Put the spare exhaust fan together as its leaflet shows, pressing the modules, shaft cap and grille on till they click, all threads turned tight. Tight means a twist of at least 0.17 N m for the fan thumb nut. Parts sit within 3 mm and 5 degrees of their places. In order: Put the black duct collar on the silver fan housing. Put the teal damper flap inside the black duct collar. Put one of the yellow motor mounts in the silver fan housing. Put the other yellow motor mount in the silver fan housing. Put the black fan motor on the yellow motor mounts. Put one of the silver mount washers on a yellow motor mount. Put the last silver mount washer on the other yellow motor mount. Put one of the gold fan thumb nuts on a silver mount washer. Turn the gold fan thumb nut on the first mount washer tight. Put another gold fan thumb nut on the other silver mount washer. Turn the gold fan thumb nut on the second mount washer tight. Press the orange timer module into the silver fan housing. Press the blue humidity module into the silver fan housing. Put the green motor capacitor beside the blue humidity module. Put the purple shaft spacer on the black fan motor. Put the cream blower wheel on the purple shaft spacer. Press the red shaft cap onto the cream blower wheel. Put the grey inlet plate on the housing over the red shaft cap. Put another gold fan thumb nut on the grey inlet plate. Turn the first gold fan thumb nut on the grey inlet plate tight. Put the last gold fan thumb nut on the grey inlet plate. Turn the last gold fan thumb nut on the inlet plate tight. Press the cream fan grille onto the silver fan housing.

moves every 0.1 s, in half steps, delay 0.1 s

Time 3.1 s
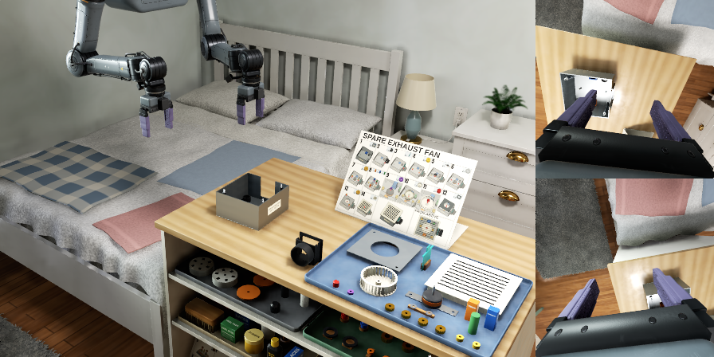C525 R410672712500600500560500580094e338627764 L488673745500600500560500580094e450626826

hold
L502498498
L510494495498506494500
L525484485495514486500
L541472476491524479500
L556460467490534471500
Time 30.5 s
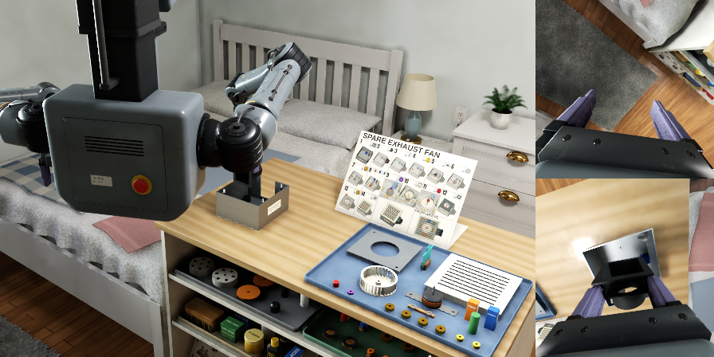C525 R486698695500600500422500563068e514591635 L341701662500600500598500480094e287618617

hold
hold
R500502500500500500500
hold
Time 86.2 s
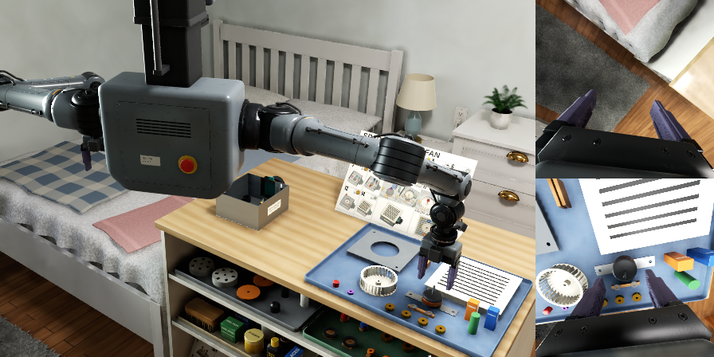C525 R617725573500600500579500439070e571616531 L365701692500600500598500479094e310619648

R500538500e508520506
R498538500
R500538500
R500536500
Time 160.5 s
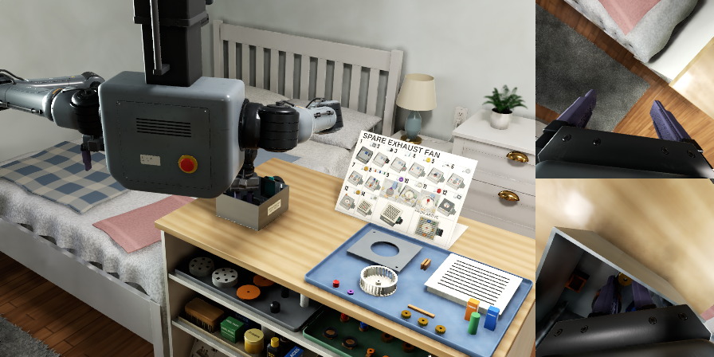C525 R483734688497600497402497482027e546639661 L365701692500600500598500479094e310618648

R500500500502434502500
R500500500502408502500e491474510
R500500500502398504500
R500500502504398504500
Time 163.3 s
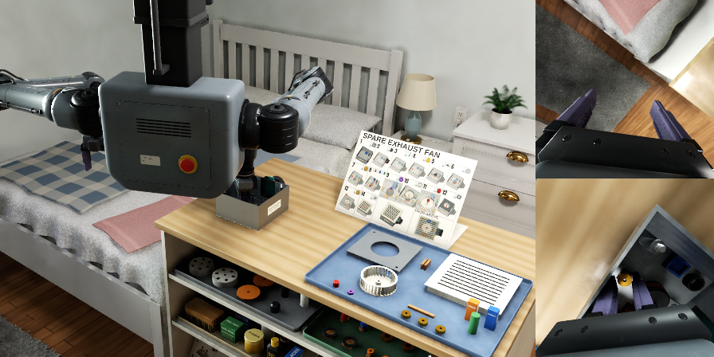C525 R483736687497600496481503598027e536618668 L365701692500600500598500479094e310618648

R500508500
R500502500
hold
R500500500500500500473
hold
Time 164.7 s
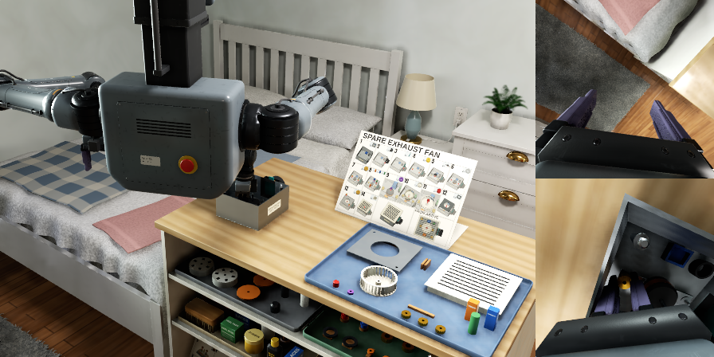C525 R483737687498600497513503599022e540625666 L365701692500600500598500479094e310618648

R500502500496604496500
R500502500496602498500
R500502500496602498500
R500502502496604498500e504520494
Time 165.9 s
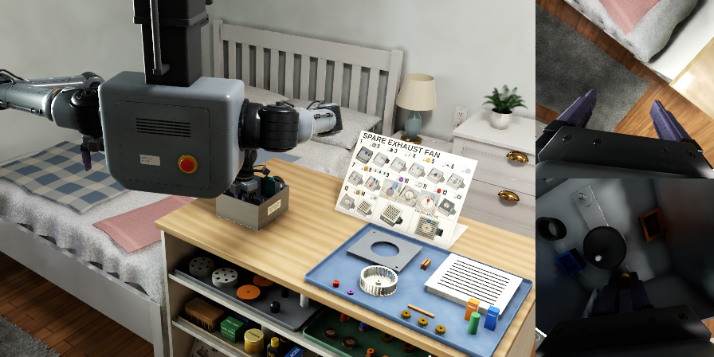C525 R483737687497600497560499420022e546640661 L365701692500600500598500479094e310618648

R502502500496602494500
R502502500494604496500e494498504
R502502500494604496500
R502502500494602496500e496498502
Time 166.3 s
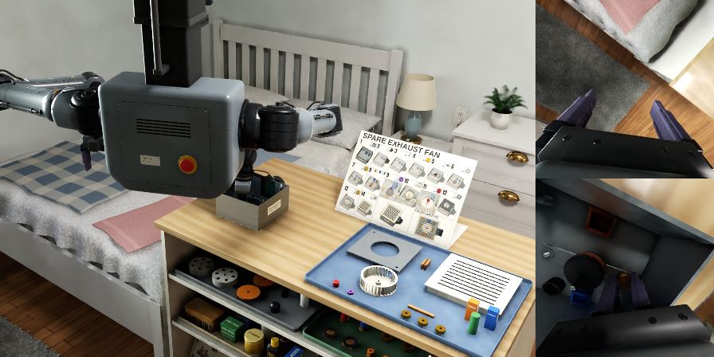C525 R483737687497600497486497401022e546640661 L365701692500600500598500479094e310618648

R502502500496602496500e498496502
R502502500496602496500e500502500
R502502500496604498500e502498500
R502500498496596498500
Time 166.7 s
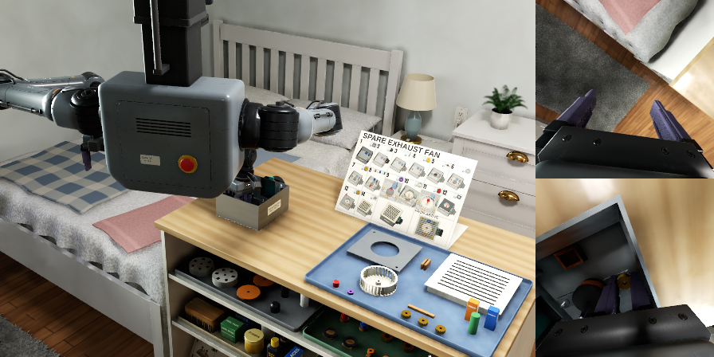C525 R483737687497600497421496439022e546641661 L365701692500600500598500479094e310618648

R502500498496560498500
hold
hold
hold
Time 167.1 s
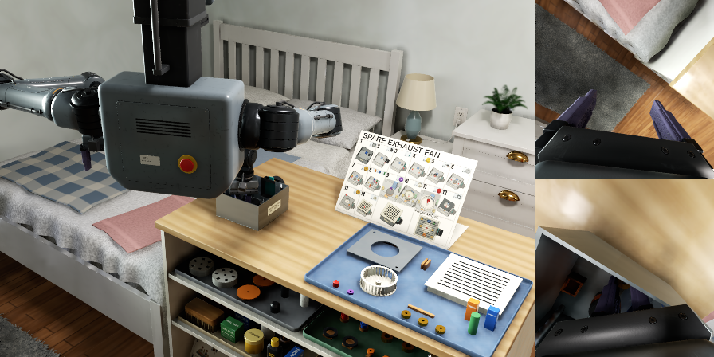C525 R483737687497600497402497481022e546642661 L365701692500600500598500479094e310618648

R500500498500500500510
R500500498500500500505
hold
hold
R498500500
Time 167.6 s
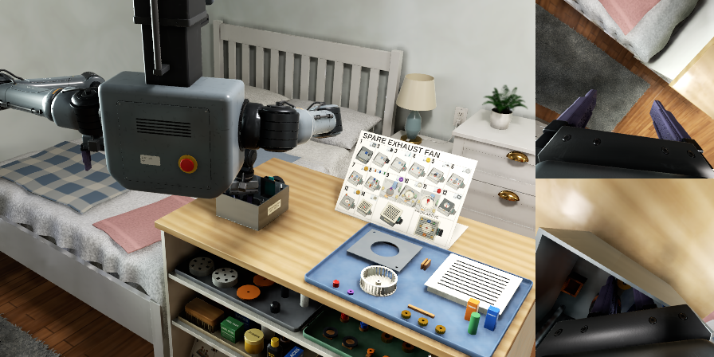C525 R483737687498600497402497482032e546642661 L365701692500600500598500479094e310618648

hold
R500494500
R502484502
R502482502
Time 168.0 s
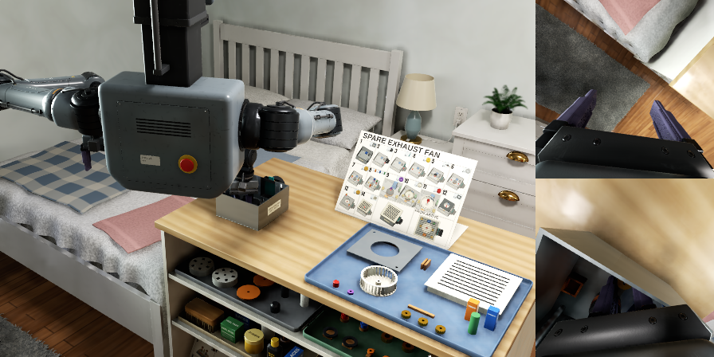C525 R483737687497600497402497481027e546641661 L365701692500600500598500479094e310618648

R502490502
R502498502500476500500
R500500502500436502500e496478508
R500500502502408504500
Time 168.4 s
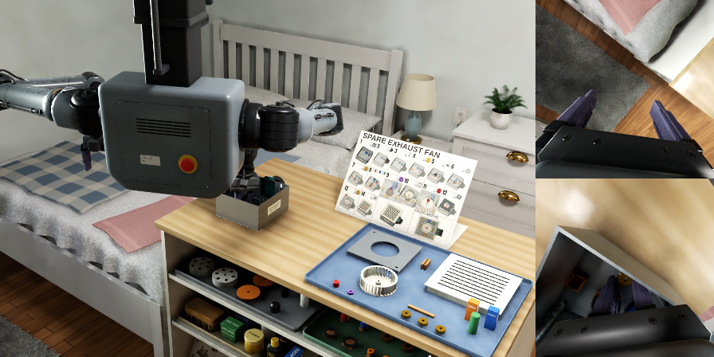C525 R483735688497600496405496468027e546638661 L365701692500600500598500479094e310618648

R500500500504398504500
R500500498504396504500
R498500500502398502500e487472511
R500500500502398502500
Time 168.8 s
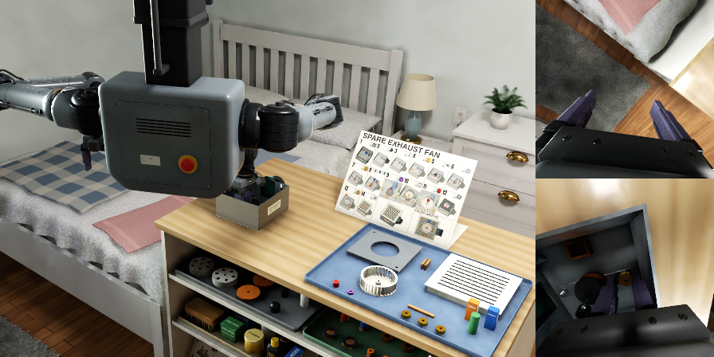C525 R483735687497600496455495411027e545633663 L365701692500600500598500479094e310618648

R500500500502398504500
R500500500504396504500e492470508
R500500500504396504500
R500498500502398502500
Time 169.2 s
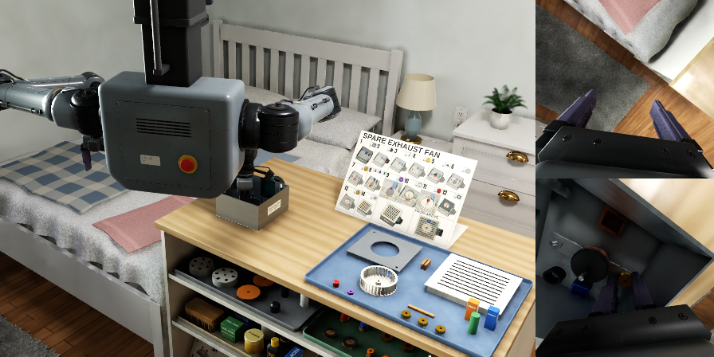C525 R483735687497600496522497402027e543628665 L365701692500600500598500479094e310618648

R500500500502398502500e481468509
R500500502504398504500
R502500502504398504500
R500500498502398504500
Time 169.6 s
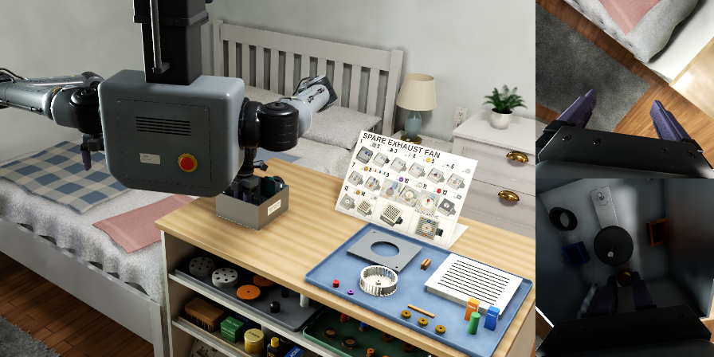C525 R483735688498600496589500454027e539621667 L365701692500600500598500479094e310617648

R498498500502396504500
R500500500502396504500e490484503
R500500500504398504500
R500500498504398504500e500494500
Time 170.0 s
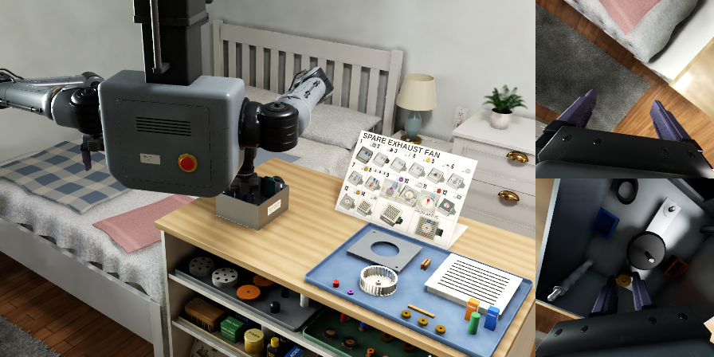C525 R483735688498600496598503522027e537617668 L365701692500600500598500479094e310618648

R500498500502398502500e496498502
R500500502502398502500e504504500
R500500502502396504500
R502502498502398504500e500498500
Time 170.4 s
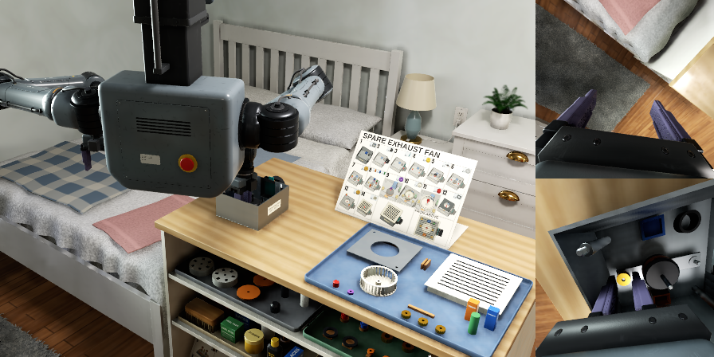C525 R483735688498600496554504584027e536616668 L365701692500600500598500479094e310618648

R500500500504398504500e506504498
R498502500502420502500e508512498
R498502498500462502500
R498506496500490500500
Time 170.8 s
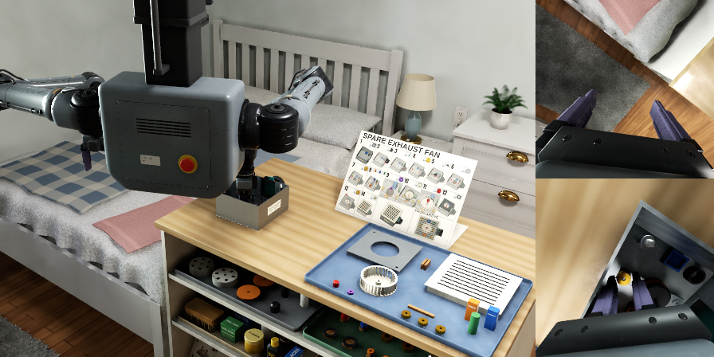C525 R483735688498600496485503599027e537617668 L365701692500600500598500479094e310619648

R500512498
R500514500
R500508500
hold
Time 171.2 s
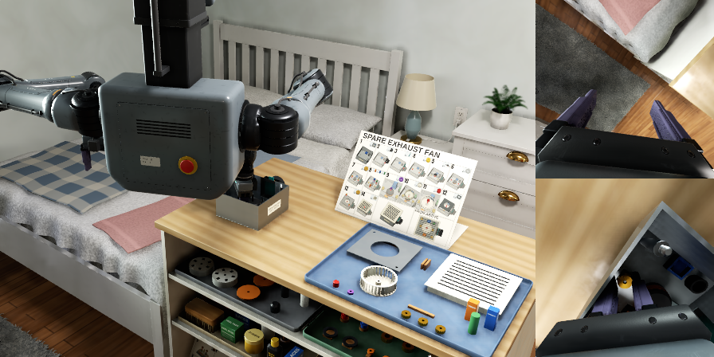C525 R483737687498600496481503598027e536619668 L365701692500600500598500479094e310619648

hold
R500500500500500500473
hold
hold
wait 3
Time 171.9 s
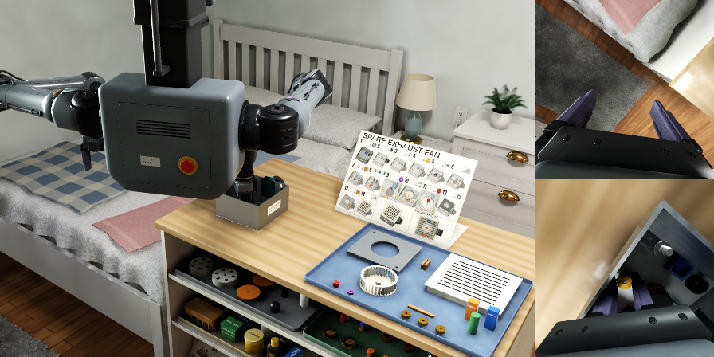C525 R483737687498600496481503598023e536619668 L365701692500600500598500479094e310619648

R500500500500508500500
R500500500498546500500e520532493
R500500500498584498500
R500502500496602496500
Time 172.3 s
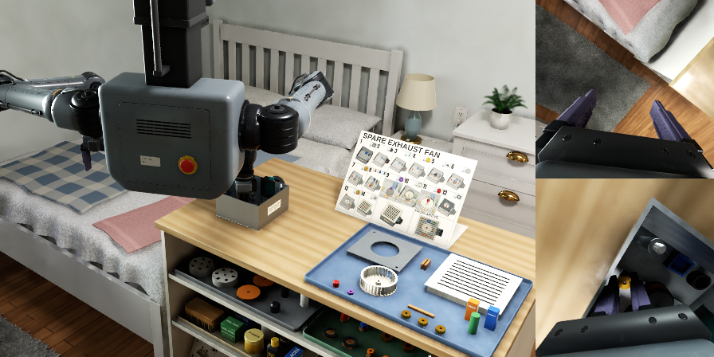C525 R483737687498600497496503600022e538622667 L365701692500600500598500479094e310618648

R500502500496606496500
R500502500496606498500
R500502500496606498500
R500502500496606498500
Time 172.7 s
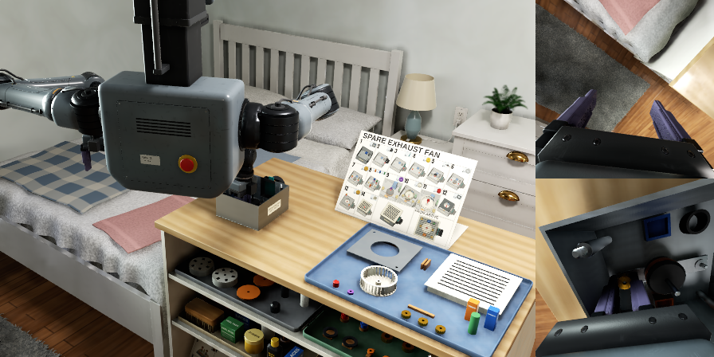C525 R483737687498600497575504566022e543631664 L365701692500600500598500479094e310618648

R500502502496604498500
R500502502496604496500e502516496
R500502502496606496500
R500502502496606496500
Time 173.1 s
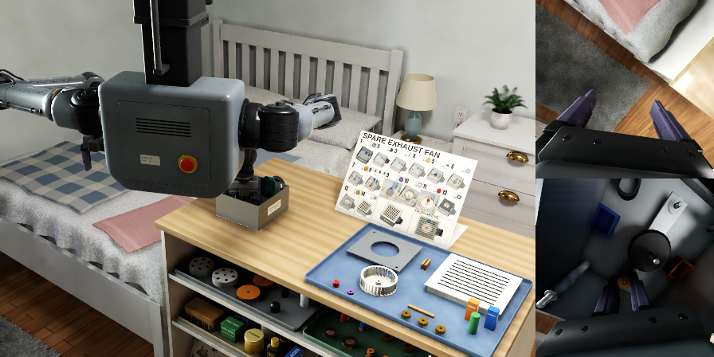C525 R483737687498600496600503503022e544635663 L365701692500600500598500479094e310618648

R500502502498606496500e504522492
R502502502498606496500
R502502500496604496500e502516494
R502504500496604496500e498500502
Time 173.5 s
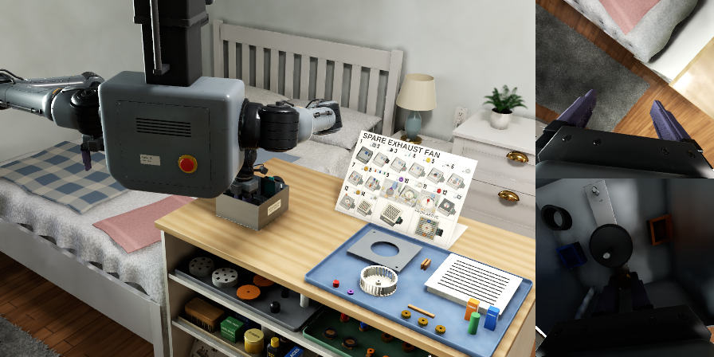C525 R483737687497600497571500429022e546640661 L365701692500600500598500479094e310618648

R502504500496604496500e496496504
R502504500496606496500e496502502
R502504500494606496500e492502504
R502504500494606496500
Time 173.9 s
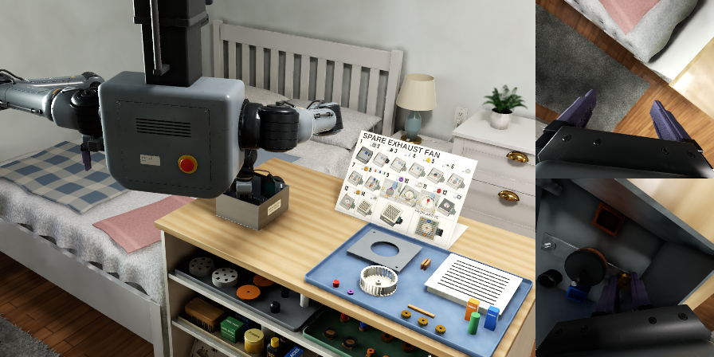C525 R483738687497600497489497401022e546640661 L365701692500600500598500479094e310618648

R500506500496598496500e494498504
R500506500496562498500
R500506500498522498500
hold
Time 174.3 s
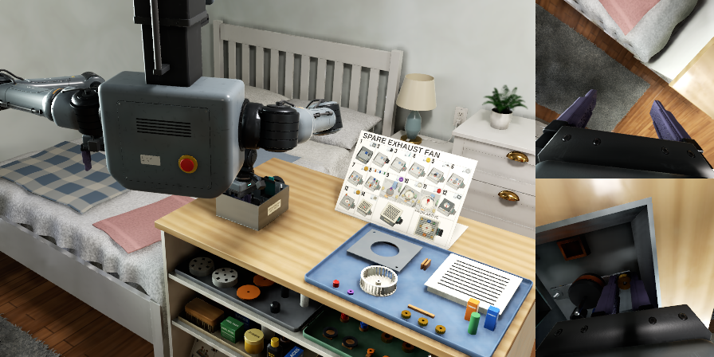C525 R483738687497600497439495421023e546640661 L365701692500600500598500479094e310618648

hold
R502504500500502500510
R502504500500502500505
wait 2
R500504500
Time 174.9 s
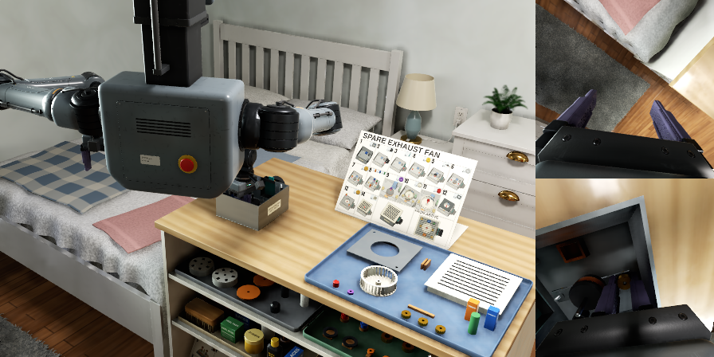C525 R483738687498600497437496423028e546640661 L365701692500600500598500479094e310618648

hold
hold
hold
R500488500
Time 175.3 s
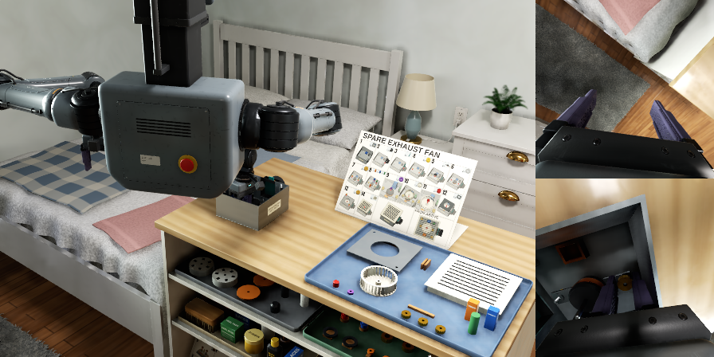C525 R483738687498600497436496423027e545640661 L365701692500600500598500479094e310618648

R500470500
R500446500e510460505
R500428500e505432510
R502418500e501410512
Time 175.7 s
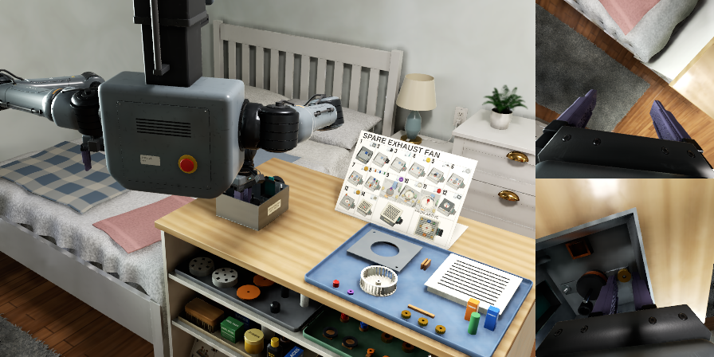C525 R483730687497600497437496423027e547636662 L365701692500600500598500479094e310618648

R506418496498498500500e508414502 Le498502500
R521432485498494500500e523428491
R538448474500492500507e539438478
R558468459500488500500e558462463
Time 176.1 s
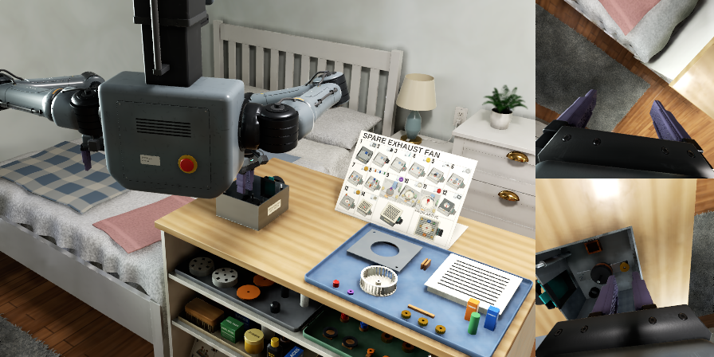C525 R486713685498600497439496421027e549618662 L365701692500600500598500479094e310618648

R575486448500482500500e567484452
R583498443500480500500e573494442
R585502441500480500500e574496434
R587506441500478498500e570498430
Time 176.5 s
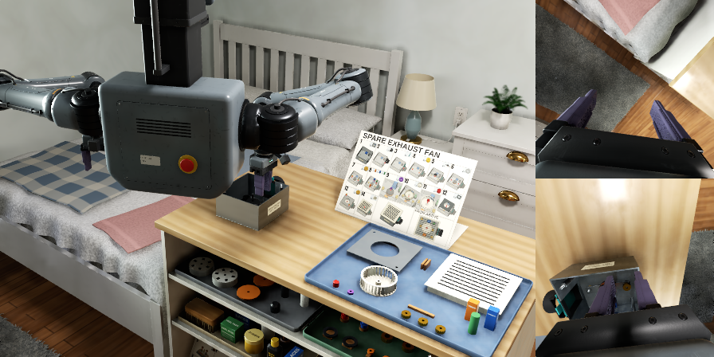C525 R503710673498600497450496414034e564612652 L365701692500600500598500479094e310618648

R588508439500478498500e569502422
R585510441500480500500e565506414
R585514441500480500500e561510405
R588516439500480500500e556510397
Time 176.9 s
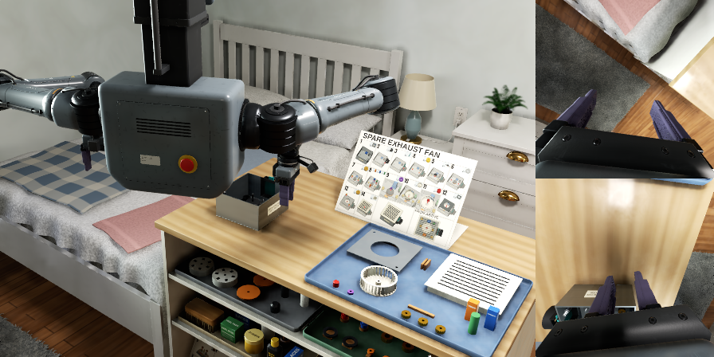C525 R521712660499600497464497407034e579613634 L365701692500600500598500479094e310618648

R588516439500480498500e552516387
R587516441500480498500e541520384
R586516439500480500500
R582514437500478500500
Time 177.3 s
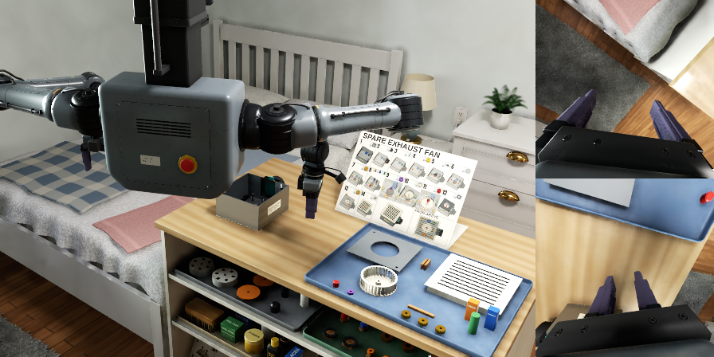C525 R540716647499600497479497402034e590616609 L365701692500600500598500479094e310618648

R578516432500478498500
R572516430502480498500
R568516426500480500500e487524367
R565516420500478500500e475510376
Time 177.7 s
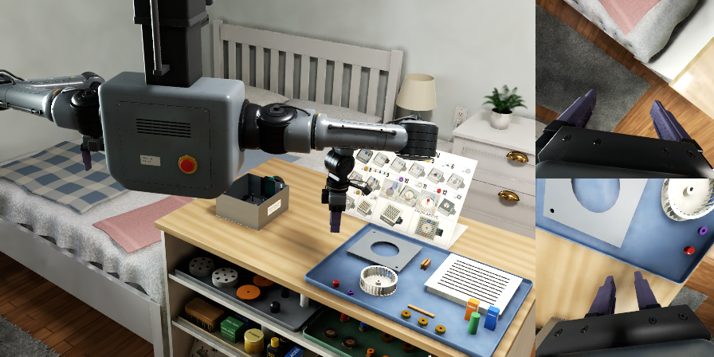C525 R557719631499600498495498400034e593623578 L365701692500600500598500479094e310618648

R563516417500478498500e468494384
R557514413500480498500e458494387
R551514411502480498500
R549516409502478500500
